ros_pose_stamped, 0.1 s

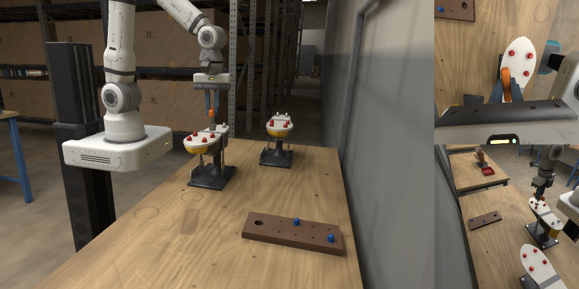R 426 -41 265, 0 0 -100, -98 -21 0, 15. Camera 717 -894 442, -29 91 -30, 95 31 0
pose: {position: {x: 0.4260, y: -0.0405, z: 0.2654}, orientation: {x: -0.776, y: 0.630, z: -0.002, w: 0.000}}
gripper: {position: 0.0152}

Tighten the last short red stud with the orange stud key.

pose: {position: {x: 0.4260, y: -0.0403, z: 0.2546}, orientation: {x: -0.833, y: 0.553, z: -0.002, w: 0.001}}
gripper: {position: 0.0000}
